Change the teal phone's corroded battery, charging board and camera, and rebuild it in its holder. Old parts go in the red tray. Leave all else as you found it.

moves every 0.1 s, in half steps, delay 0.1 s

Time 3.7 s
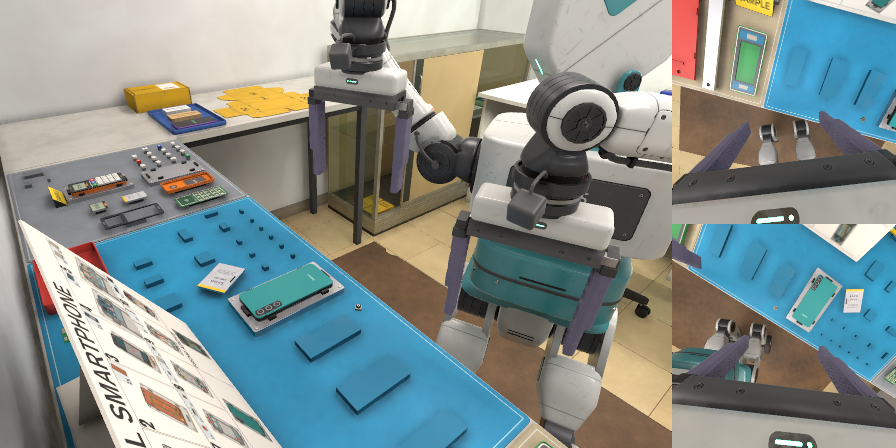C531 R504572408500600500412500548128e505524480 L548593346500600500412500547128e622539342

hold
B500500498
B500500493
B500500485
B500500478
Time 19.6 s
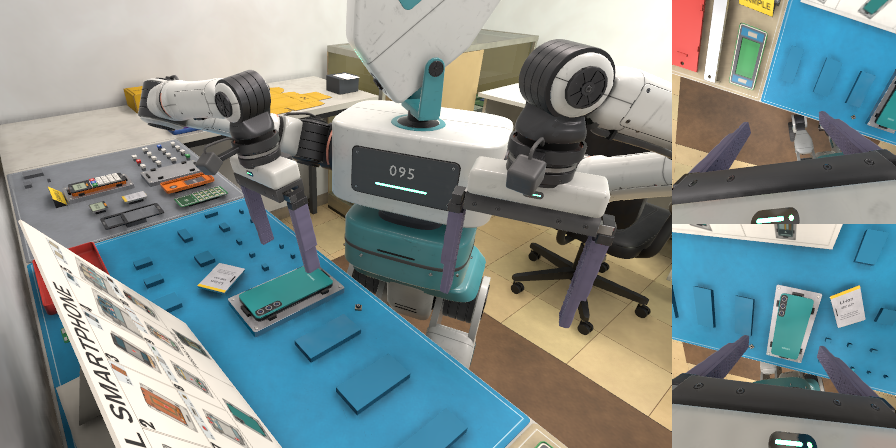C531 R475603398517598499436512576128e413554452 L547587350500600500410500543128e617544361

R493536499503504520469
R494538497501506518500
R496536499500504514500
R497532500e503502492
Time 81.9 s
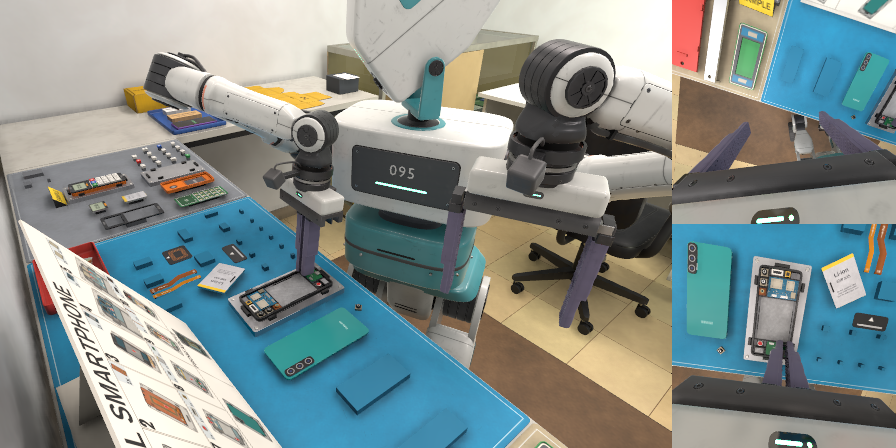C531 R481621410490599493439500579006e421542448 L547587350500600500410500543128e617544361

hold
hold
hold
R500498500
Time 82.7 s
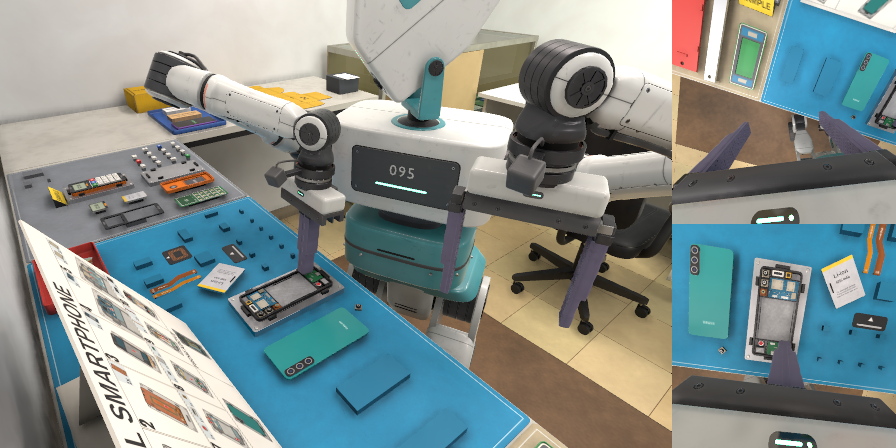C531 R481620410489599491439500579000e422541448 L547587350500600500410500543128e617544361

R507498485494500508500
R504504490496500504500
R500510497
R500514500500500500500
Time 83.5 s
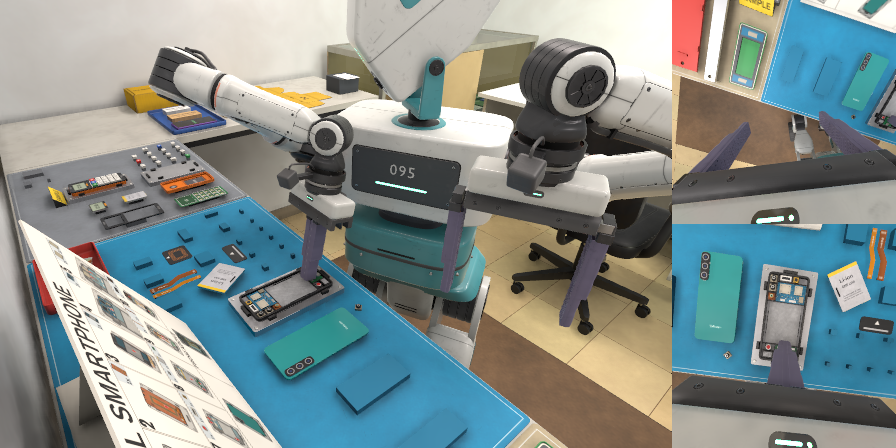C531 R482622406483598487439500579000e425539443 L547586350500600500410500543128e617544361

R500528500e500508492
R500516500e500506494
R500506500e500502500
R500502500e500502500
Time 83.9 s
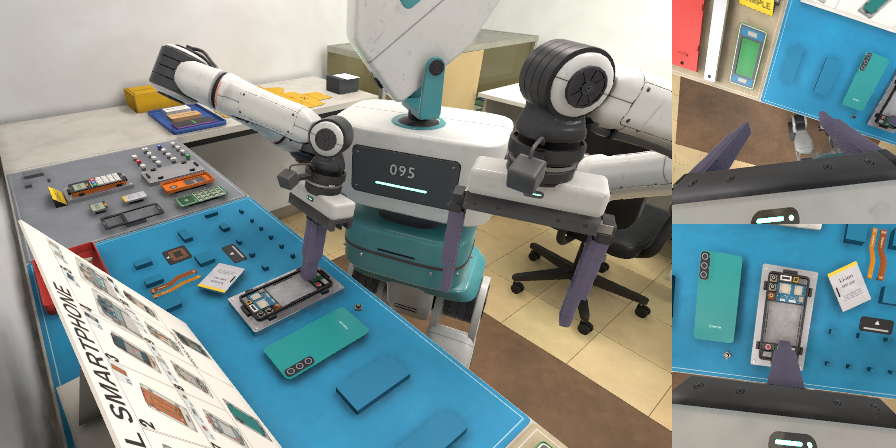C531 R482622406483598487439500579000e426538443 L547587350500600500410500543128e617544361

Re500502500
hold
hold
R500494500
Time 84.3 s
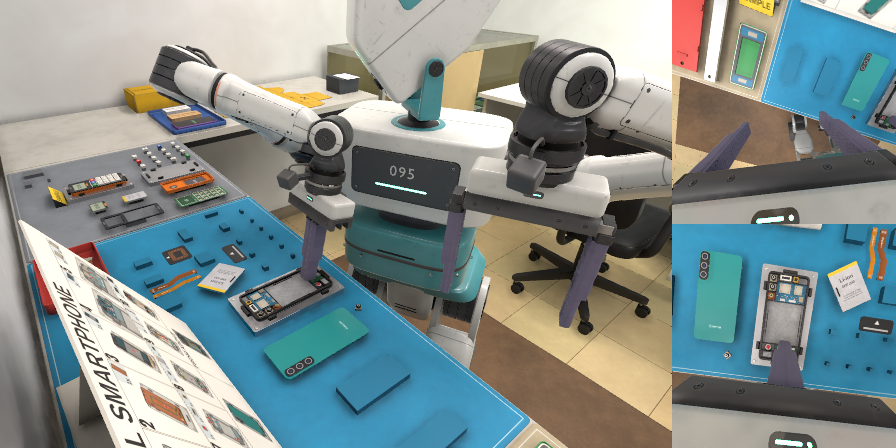C531 R482622406484598487439500579000e426539443 L547587350500600500410500543128e617544361

R499484496500500500515
R492480486503500497500
R483484472504500493500
R472492454509500489500
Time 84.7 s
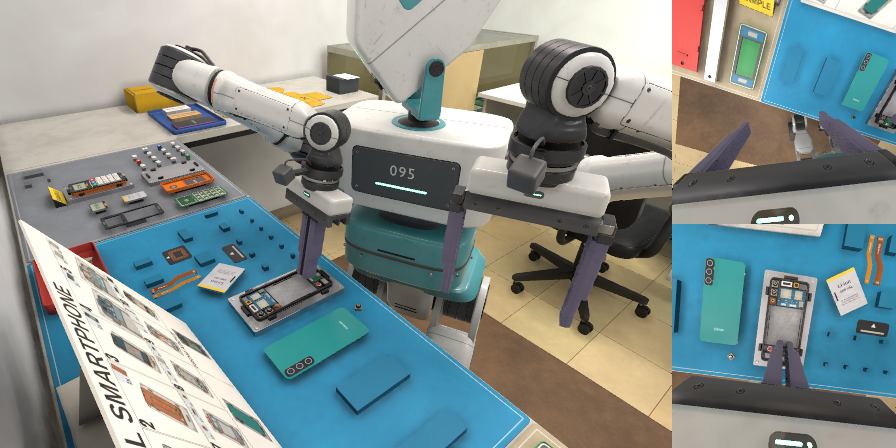C531 R481619404485598489439500579014e425539445 L547587350500600500410500543128e617544361

R465498439511500486500
R463504436511500486500
R467504443509500486500e490526490
R475502460507500490500e496514493
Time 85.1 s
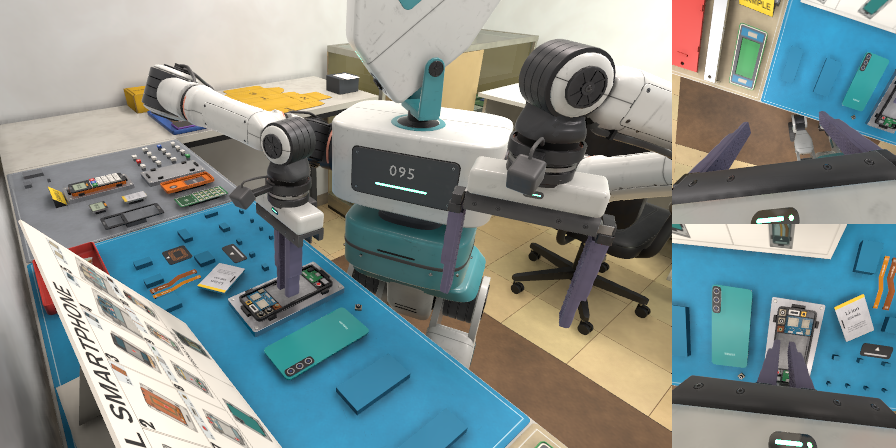C531 R474618391496600497439500579015e421546444 L547587350500600500410500543128e617544361

R485500476503500494500
R494500489
hold
hold
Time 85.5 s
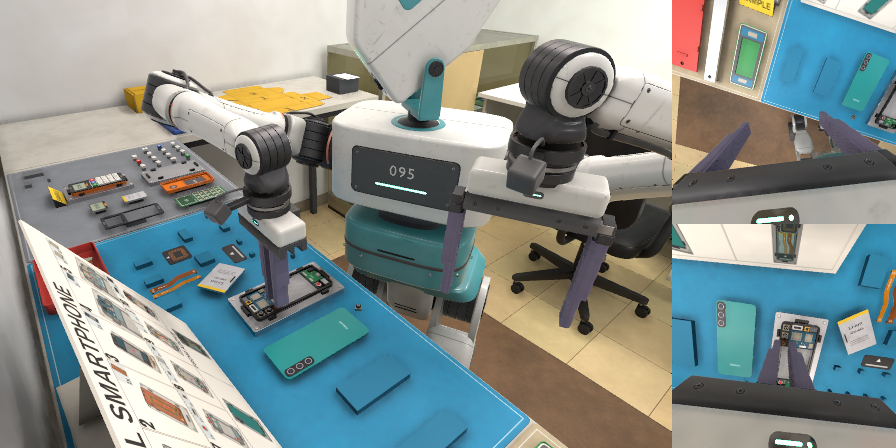C531 R471618387500600500439500579015e420549442 L547587350500600500410500543128e617544361

hold
hold
hold
R503498500
hold
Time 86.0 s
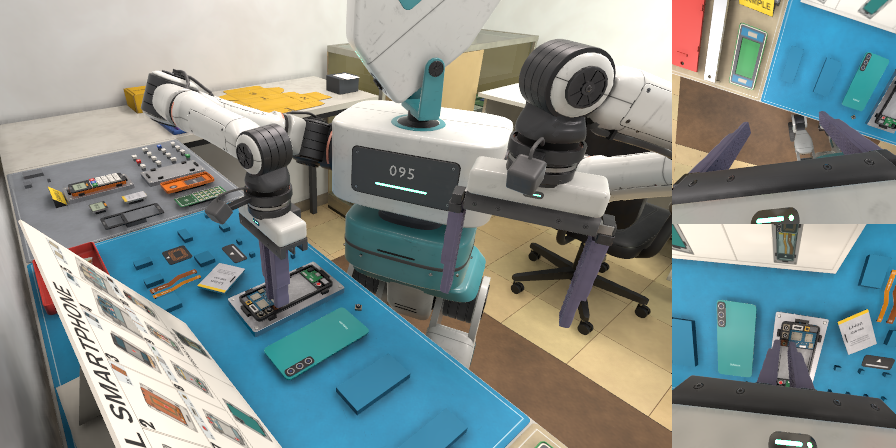C531 R471618387500600500439500579015e420548442 L547587350500600500410500543128e617544361

R500500500
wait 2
R500512500
R500522500
R500516500
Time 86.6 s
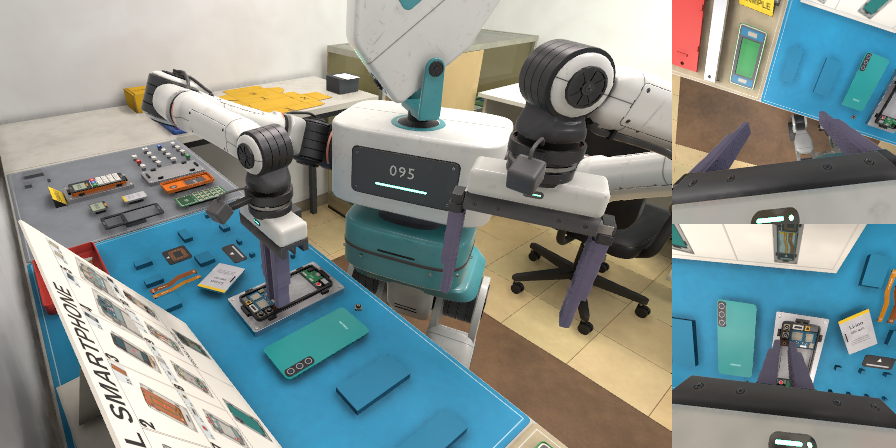C531 R471619387500600500439500579015e420549442 L547587350500600500410500543128e617544361

R500504500500498500500
hold
R500500500500500500485
hold
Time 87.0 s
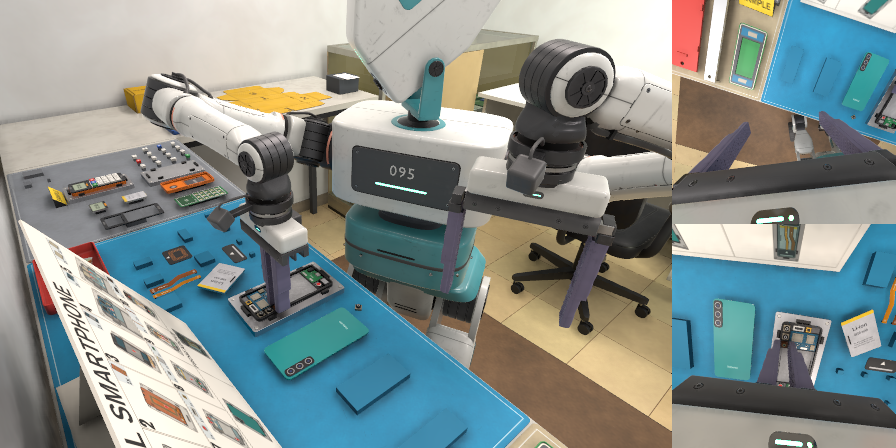C531 R471621387500600500438500579015e420550442 L547587350500600500410500543128e617544361

hold
hold
hold
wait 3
R500494500
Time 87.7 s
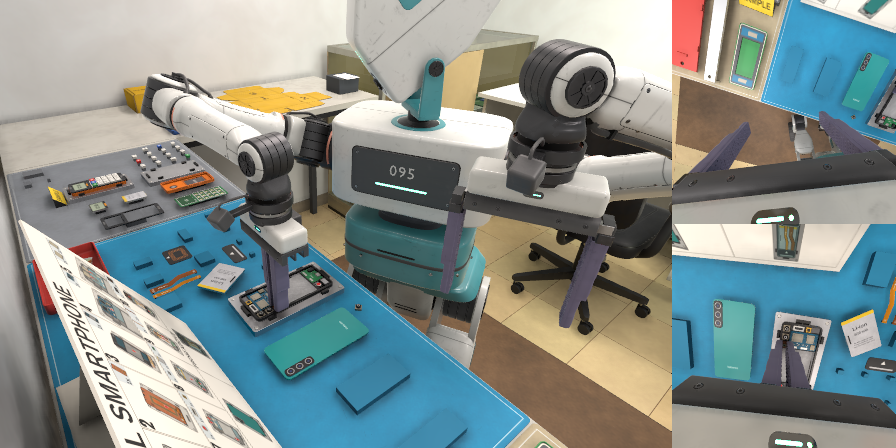C531 R471621387500600500439500579007e420550442 L547587350500600500410500543128e617544361

R500488500
R500482500
R500484500
R500490500
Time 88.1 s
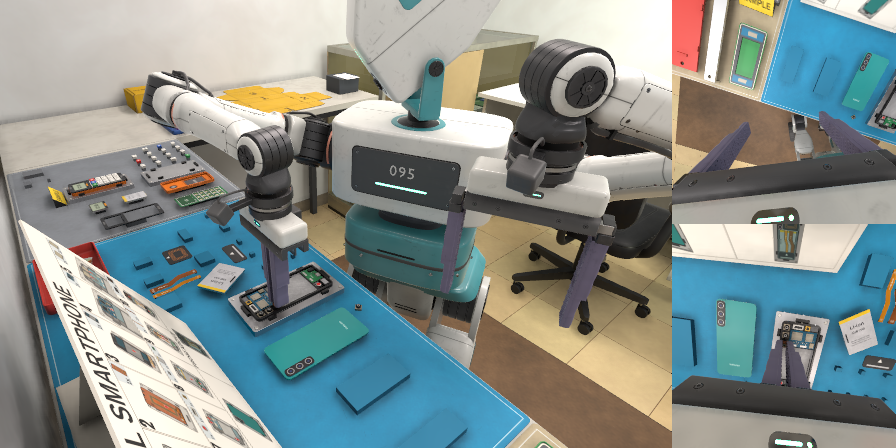C531 R471619387500600500439500579007e420549442 L547587350500600500410500543128e617544361

hold
R500500500
hold
R497500500
R489500503500506500500
R474500505500514500500
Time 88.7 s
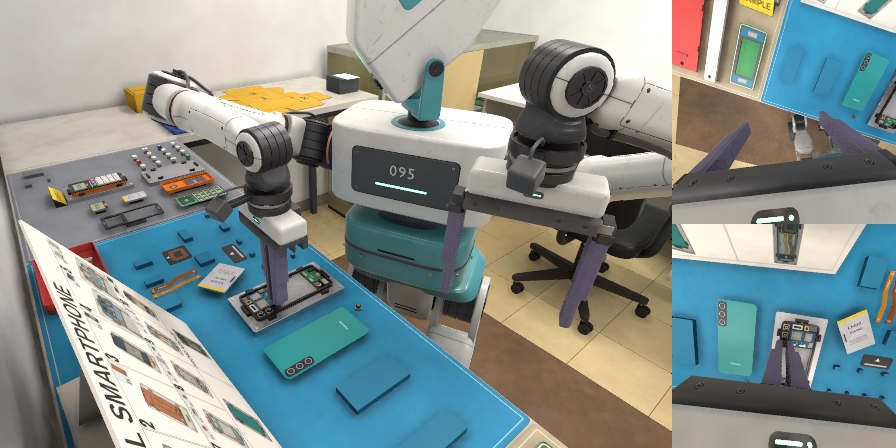C531 R471618387500600500439500579007e420549442 L547587350500600500410500543128e617544361

R449500511500526500500
R425500515500536500500e474506551
R411500517500544500500
R404498519501548501500
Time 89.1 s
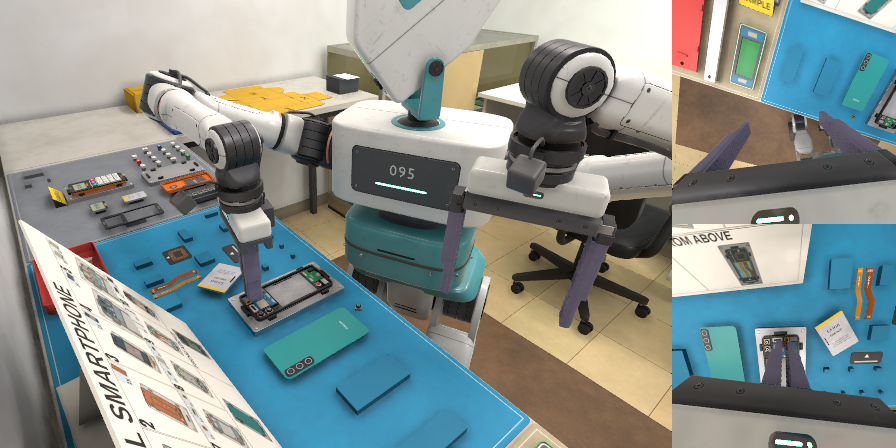C531 R458618389501600500458501591007e416550450 L547587350500600500410500543128e617544361

R402498520501550501500
R402498520501550501500
R401500521501550501500e485514551
R399500520499548501500e490512547
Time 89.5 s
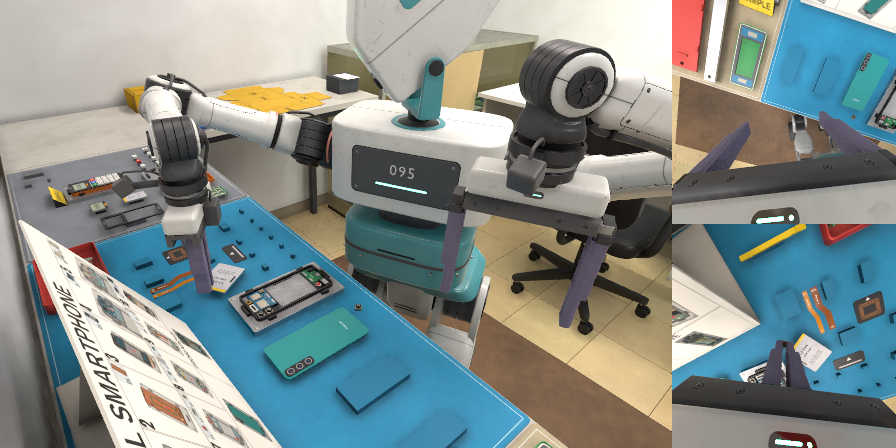C531 R436617394501600500496500600007e410555463 L547587350500600500410500543128e617544361

R401498519499548501500
R402498520501550501500
R402498520501550501500
R402500520501550501500
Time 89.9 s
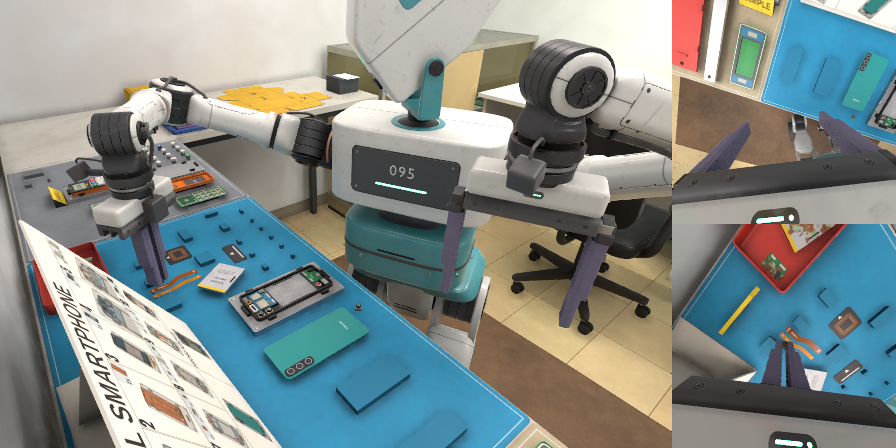C531 R414617398501600500534500594007e408558472 L547587350500600500410500543128e617544361

R401500519500550503500
R401500519500548503500e500502508
R409498519500544503500e500498503
R421498516500540503500e500500497
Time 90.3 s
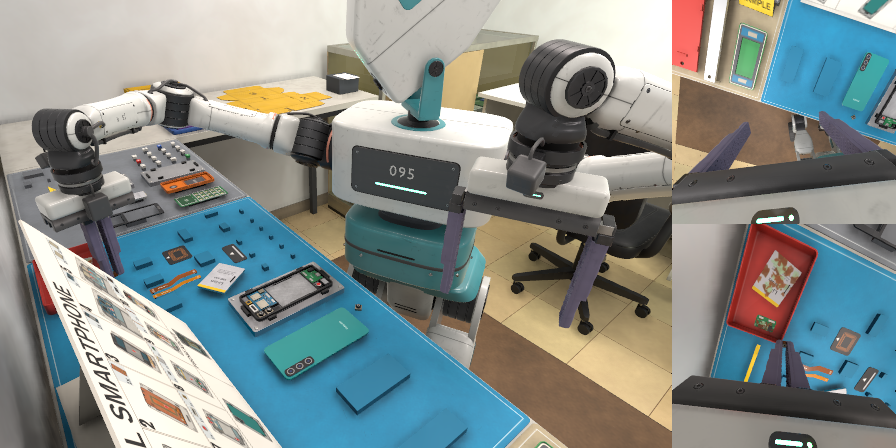C531 R392617403501600500566499575007e407560475 L547587350500600500410500543128e617544361

R443500511501528501500e501500496
R466500505500516500500
R484498501499508501500
hold
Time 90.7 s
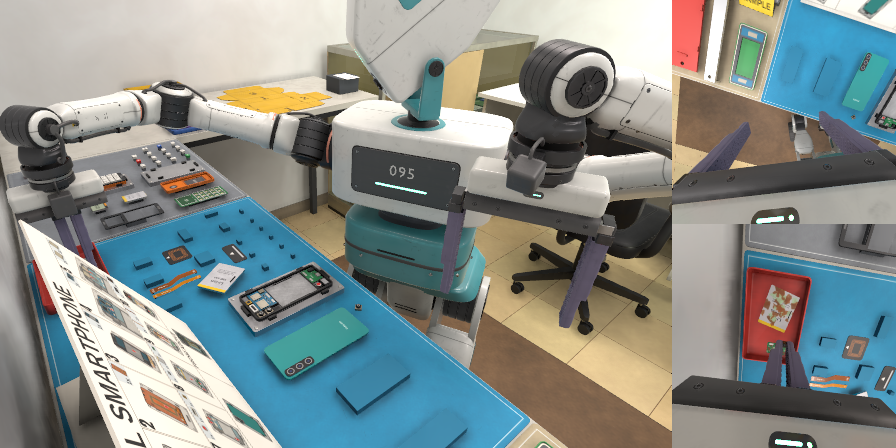C531 R381617405501600500579499561007e407560474 L547587350500600500410500543128e617544361

hold
hold
R501512499
R503524497
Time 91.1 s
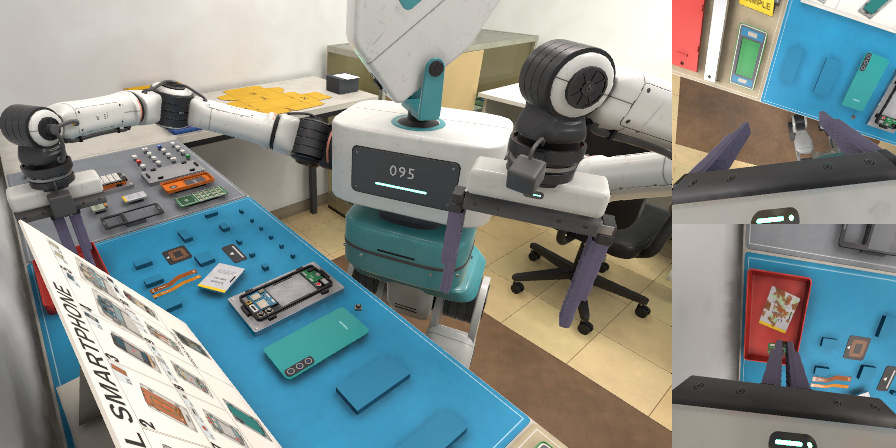C531 R381617405500600500580500561007e407560475 L547587350500600500410500543128e617544361

R501528499
R501526499
R500520500
R500514500
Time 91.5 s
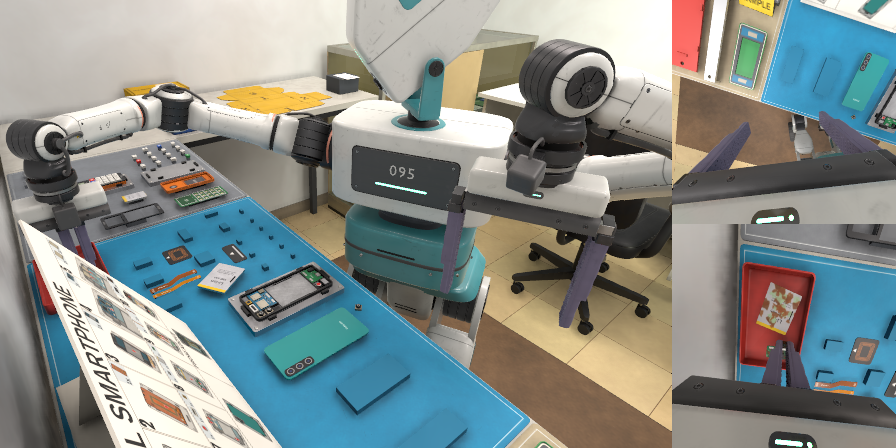C531 R381623404500600500580500561007e406562475 L547587350500600500410500543128e617544361

hold
R500502500
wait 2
R500500500500500500510
R500500500500500500506
hold
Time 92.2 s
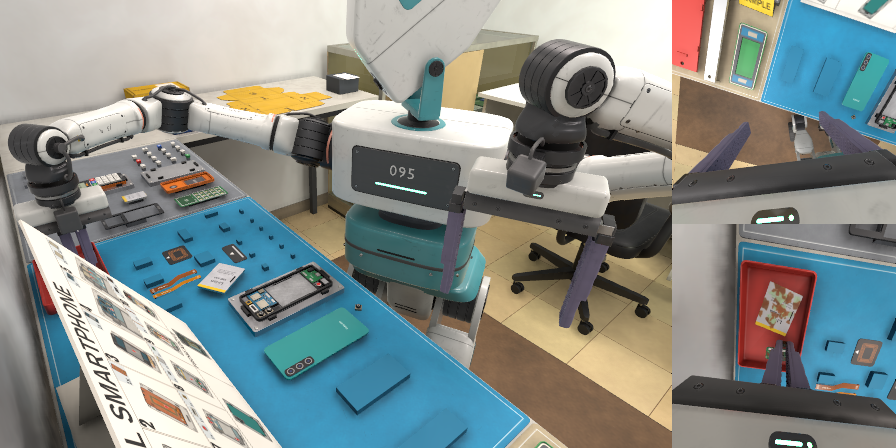C531 R381624404500600500580500561007e406563475 L547587350500600500410500543128e617544361

hold
R500494500
R500484500
R504472499500498500540
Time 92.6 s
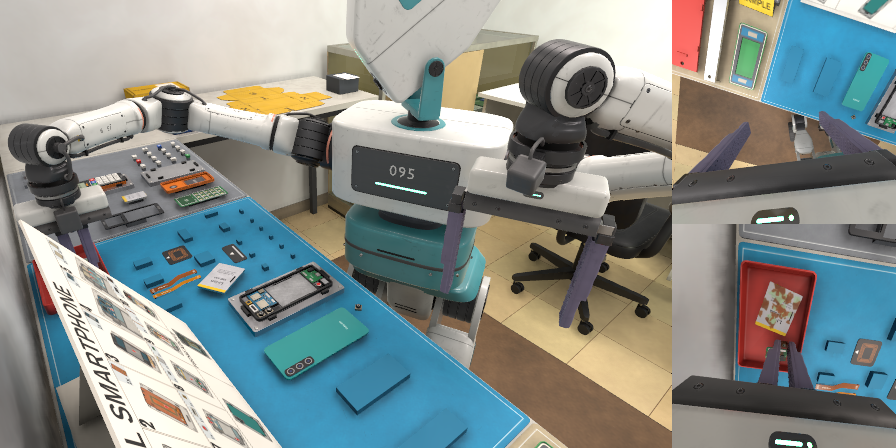C531 R381624405500600500580500561013e406563475 L547587350500600500410500543128e617544361

R513466502500496500540
R531472503500492500540
R557486504500484500540
R576498504500478500540
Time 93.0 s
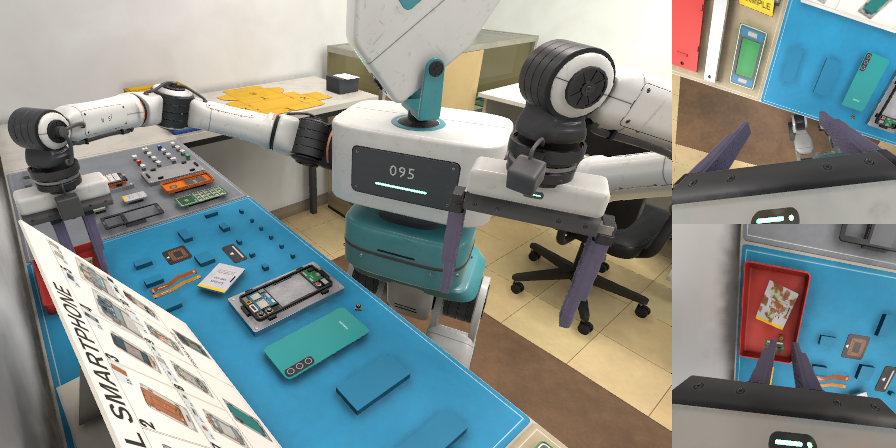C531 R384617405500600499577500563039e407561476 L547587350500600500410500543128e617544361

R590500504501474499526e501496518
R598500505501474499500e503492514
R600500505501472499500
R599500507501472499500
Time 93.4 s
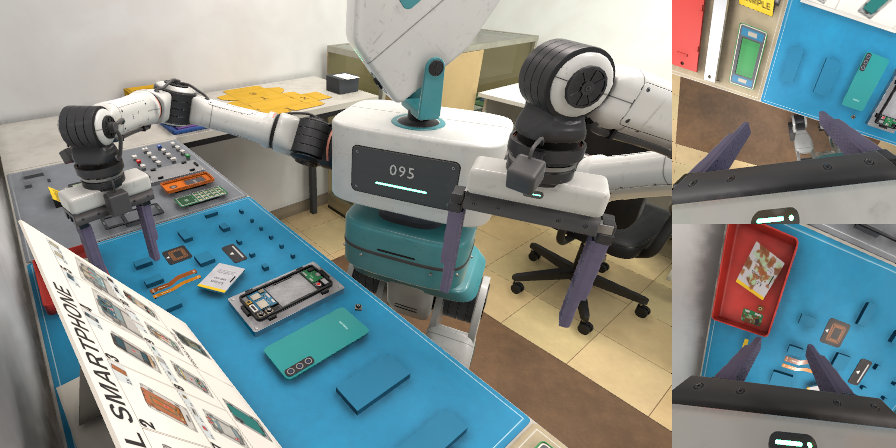C531 R404617406499600500564501577083e407561480 L547587350500600500410500543128e617544361

R600500505500472497500
R599500504500474497500
R595500505501474499500
R583502505501476499500e506480483
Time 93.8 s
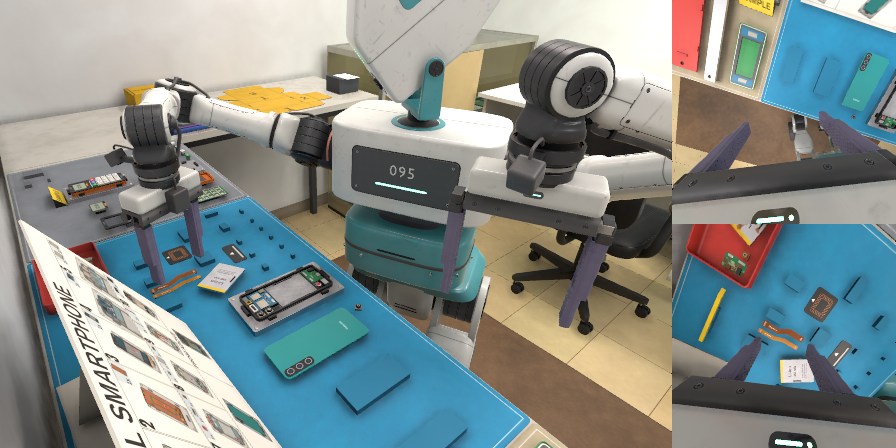C531 R426617407499600500547500588083e407560479 L547587350500600500410500543128e617544361

R565502504500482497500
R541506502500488497500
R520516500
R506516500
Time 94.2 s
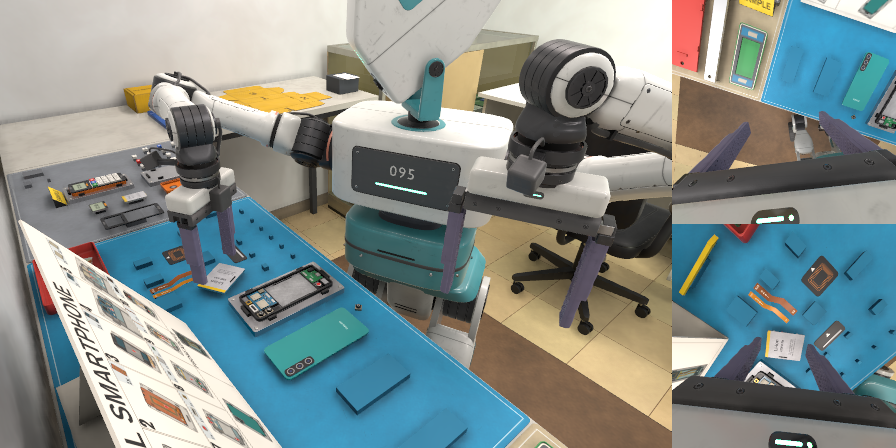C531 R440618408500600500533500594083e408556476 L547587350500600500410500543128e617544361

hold
R500502500
hold
hold
R501508499
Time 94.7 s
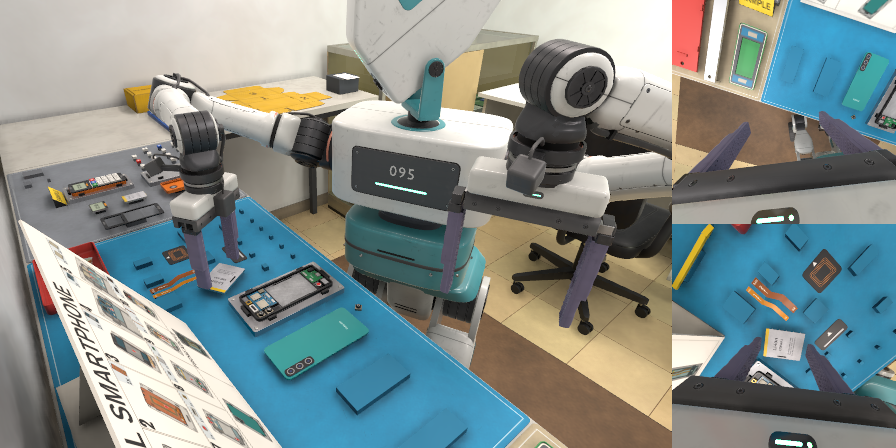C531 R441620408500600500533500594083e408557475 L547587350500600500410500543128e617544361

R503516500
R501518501
R499514501
R499508499
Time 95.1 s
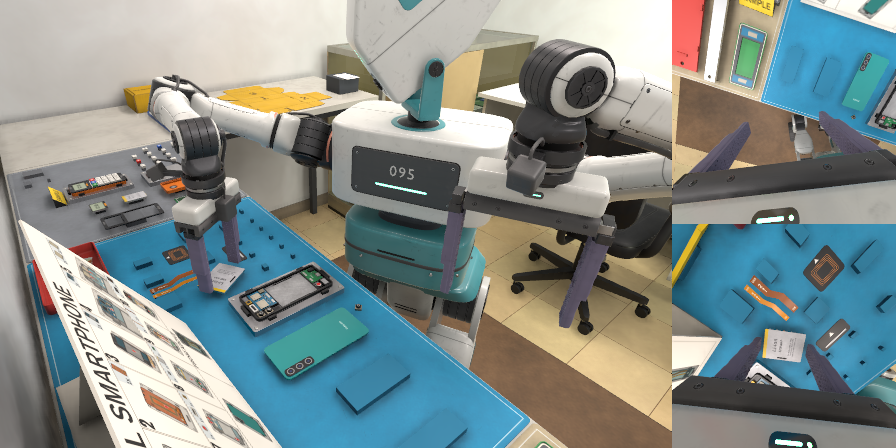C531 R441622408500600500533500594083e408558475 L547587350500600500410500543128e617544361

R500504500
hold
R500500500
R500500500500500500483
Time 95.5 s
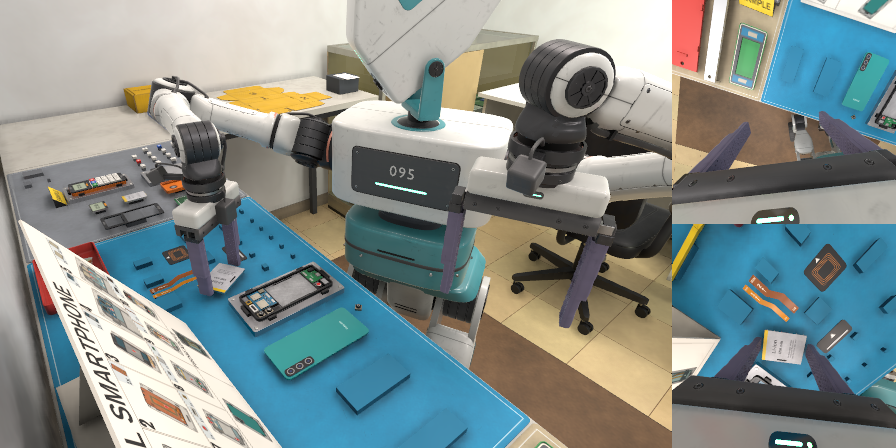C531 R441624408500600500533500594083e408559475 L547587350500600500410500543128e617544361

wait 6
R500500500500500500490
hold
hold
hold
hold
hold
R500488500
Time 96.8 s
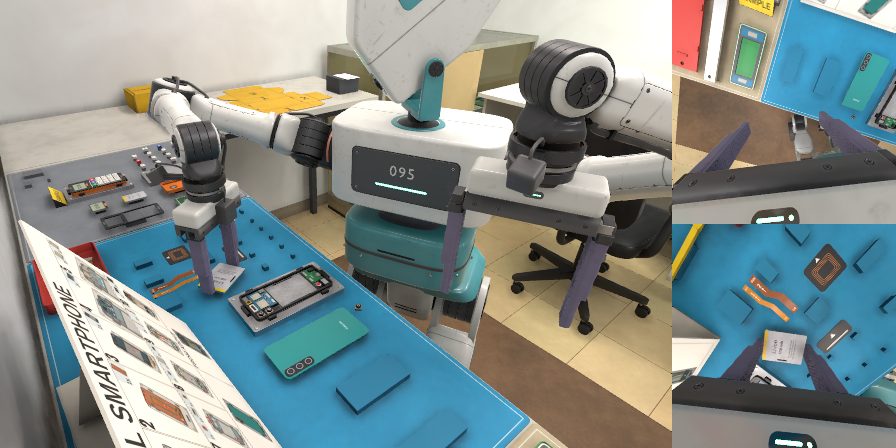C531 R441624408500600500533500594074e408559475 L547587350500600500410500543128e617544361

R504478499
R514474495500506500500
R528474492500516500500
R554484487500526500500e515464466
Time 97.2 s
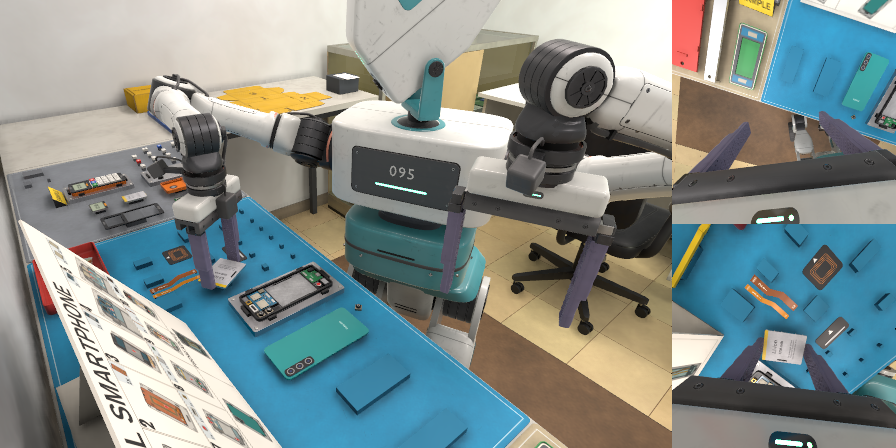C531 R442620408500600500535500594074e408557474 L547587350500600500410500543128e617544361

R575496480500536500500
R587502477500542500500
R589504477499544499500
R584504477499540499500e536460440
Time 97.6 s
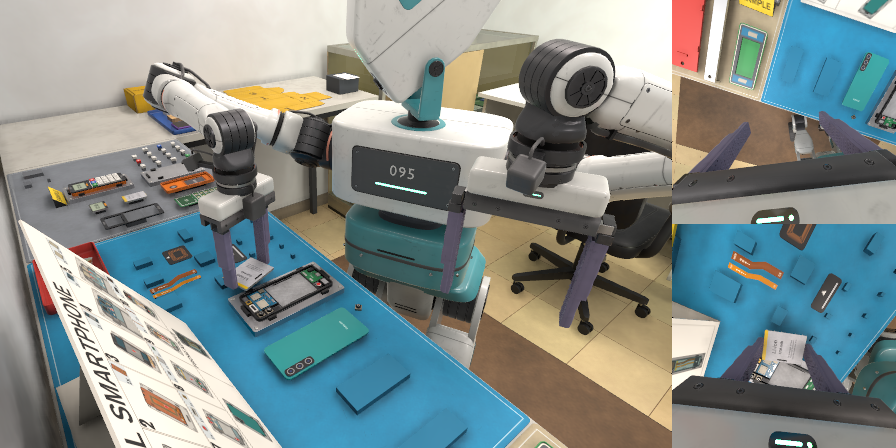C531 R457618404499600501558500582074e413548463 L547587350500600500410500543128e617544361

R572502480499536499500
R553500485499526499500
R531500492499516499500
R513500496
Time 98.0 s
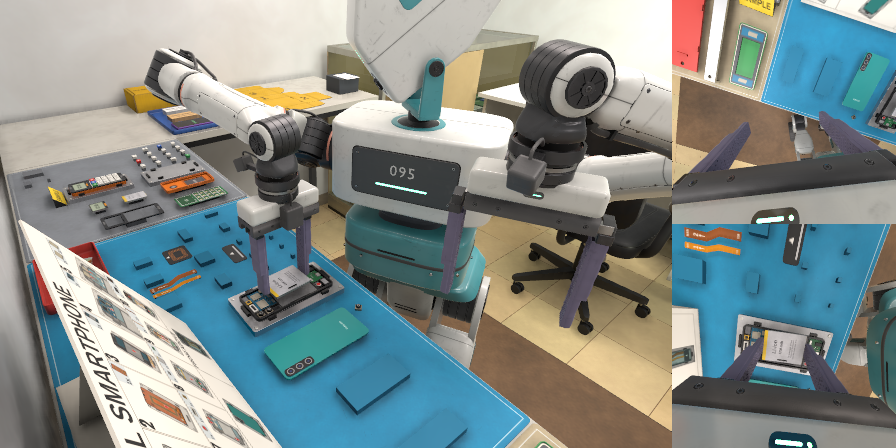C531 R473619400499600500577500564074e420541452 L547587350500600500410500543128e617544361

R504500499
hold
hold
R500508500
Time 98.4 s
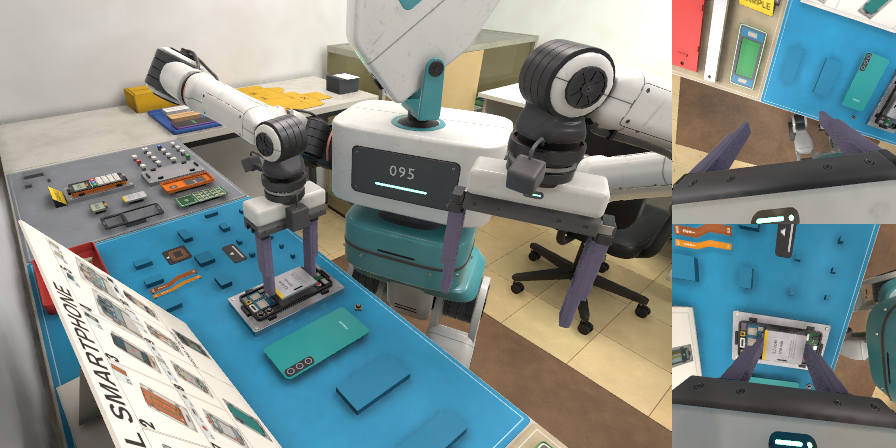C531 R475619399500600500579500561074e421540450 L547587350500600500410500543128e617544361

R500514500
R499514499
R499512499
hold
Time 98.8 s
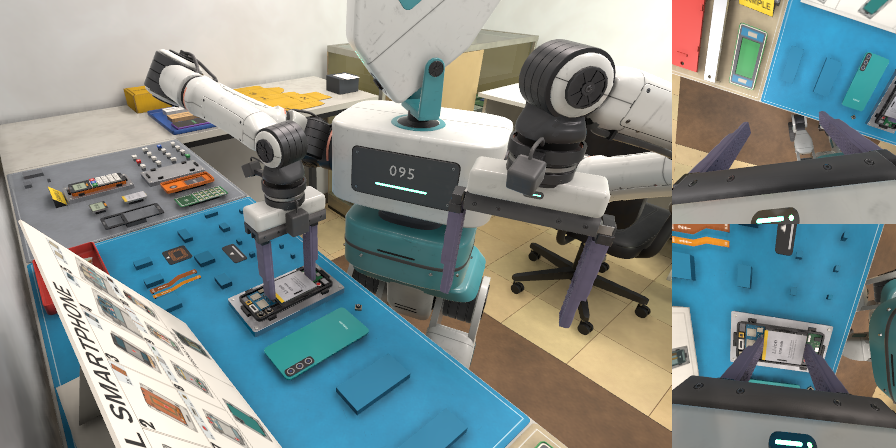C531 R475621399500600500579500561074e421541450 L547587350500600500410500543128e617544361

hold
hold
R500500500500500500510
R500500500500500500506
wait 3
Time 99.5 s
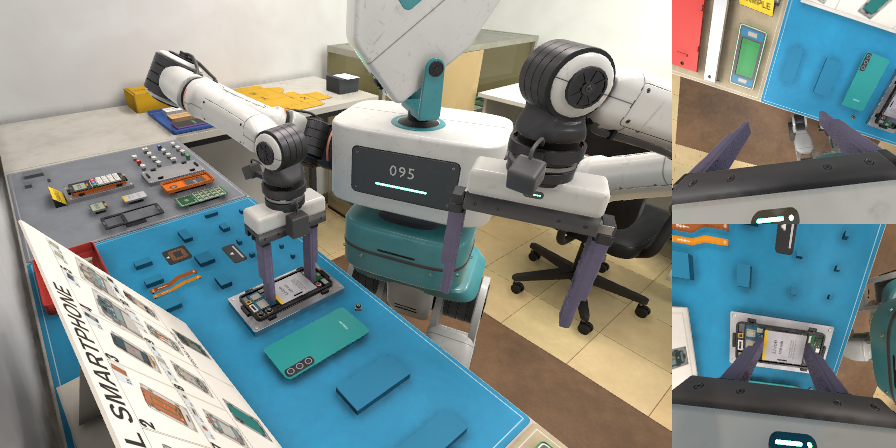C531 R475622399500600500579500561074e421542449 L547587350500600500410500543128e617544361

hold
R500496500
R500492500
R500490500
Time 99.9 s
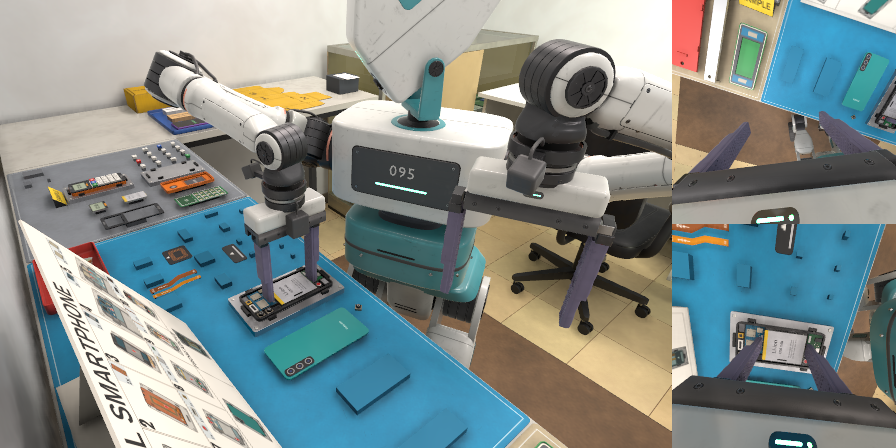C531 R475622399500600500579500561080e421541449 L547587350500600500410500543128e617544361

R501492499
R501496499500502500500
hold
hold
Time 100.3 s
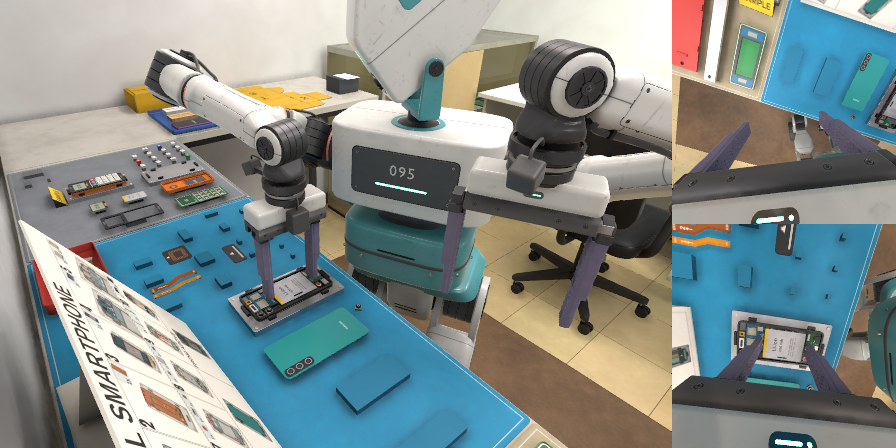C531 R475620399500600500579500561080e421541450 L547587350500600500410500543128e617544361

R500500500500500500464
hold
hold
hold
hold
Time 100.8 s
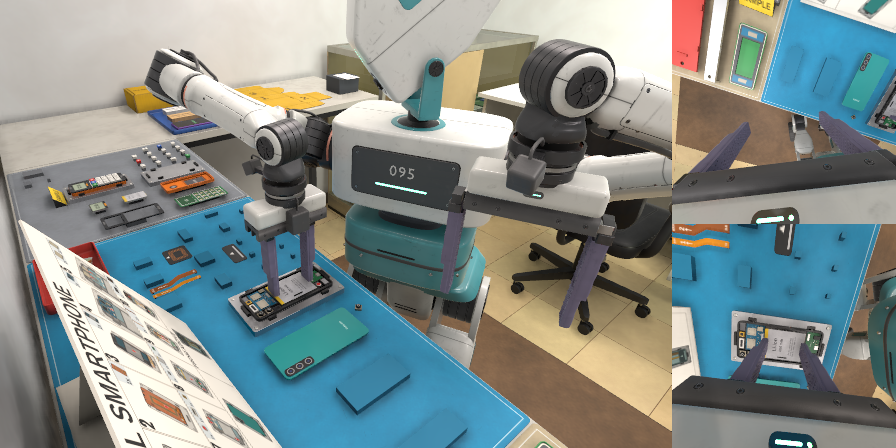C531 R475620399500600500579500561048e421541450 L547587350500600500410500543128e617544361

hold
R500502500
R500510500
R500518500
R500522500
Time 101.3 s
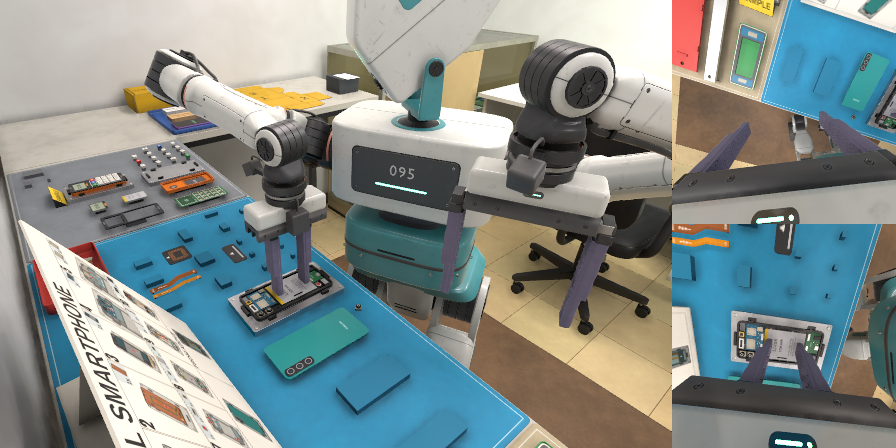C531 R475621399500600500579500561044e421541449 L547587350500600500410500543128e617544361

R500530500
R500530500
R500528500
R500516500
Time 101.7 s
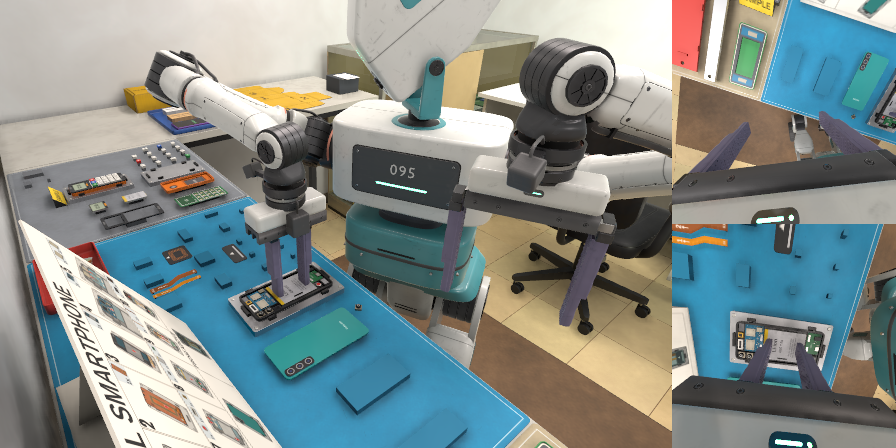C531 R475622399500600500579500561044e421542449 L547586350500600500410500543128e617544361

R500506500e504494501
R500502500
hold
hold
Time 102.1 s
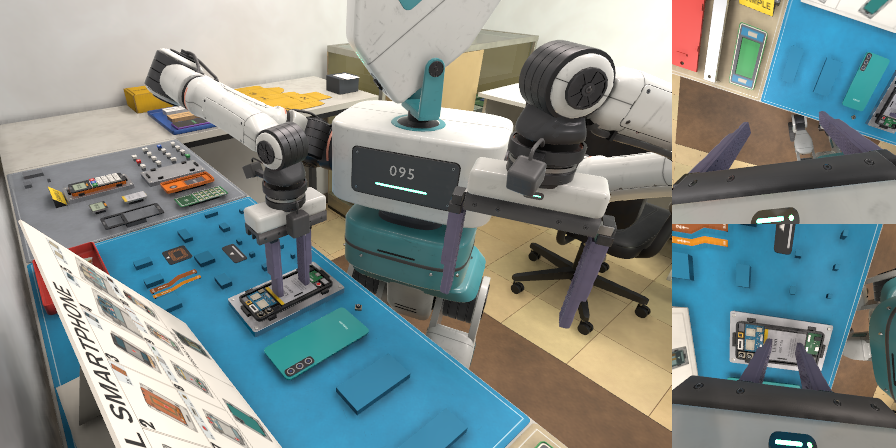C531 R475622399500600500579500561044e421541449 L547587350500600500410500543128e617544361

hold
R501492499500498500500
R503484497500496500474
R513480496500486500500
R524484493500470500500
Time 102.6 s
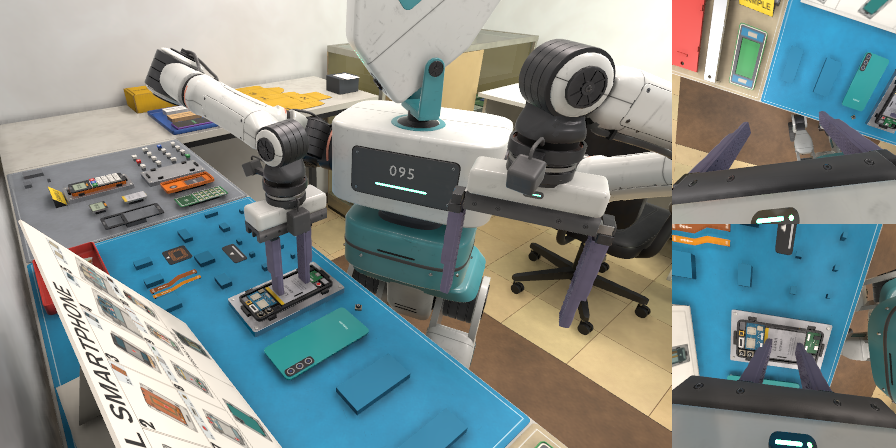C531 R476620399500600500578500562044e422540449 L547587350500600500410500543128e617544361

R538492491500454500500
R550498488500442500500
R554500487500434500500
R554500487500432500500e529502455
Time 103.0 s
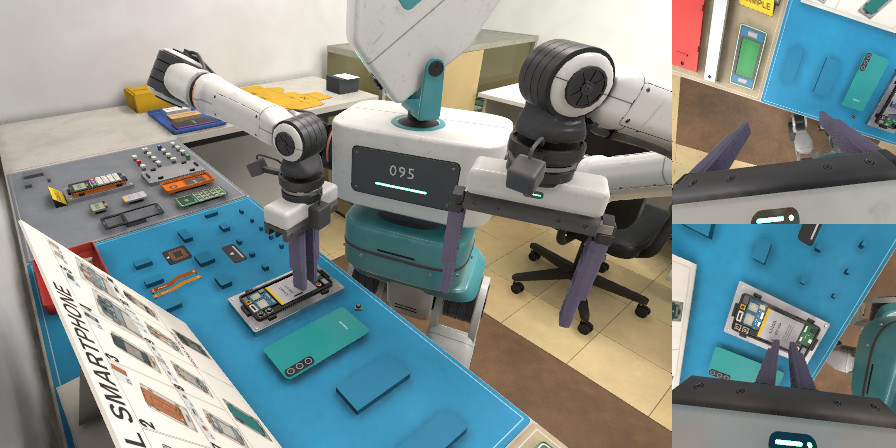C531 R483618397500600500554500584018e425540443 L547587350500600500410500543128e617544361

R554500487500434500500e530502457
R554500487501434499500e529508455
R551502486500436497500e529510458
R548502486499440499500
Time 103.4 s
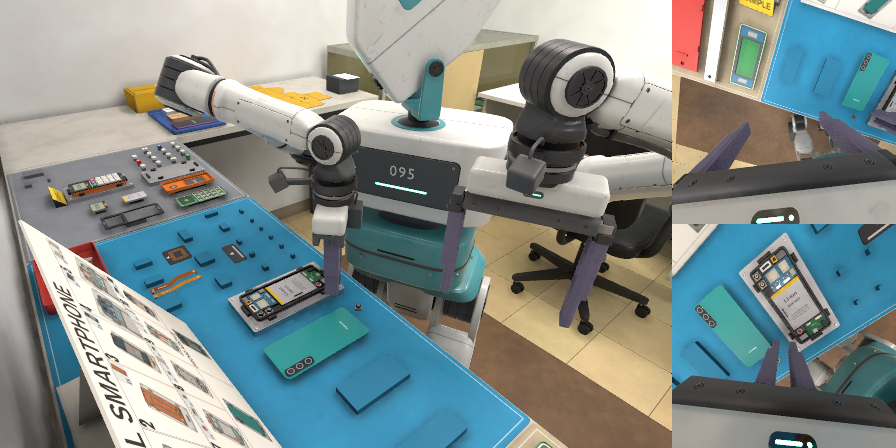C531 R495617394499600500505500600018e432541432 L547587350500600500410500543128e617544361

R538508491499454499500
R526516495500470500500
R511520497500486500500
R504520499500496500500
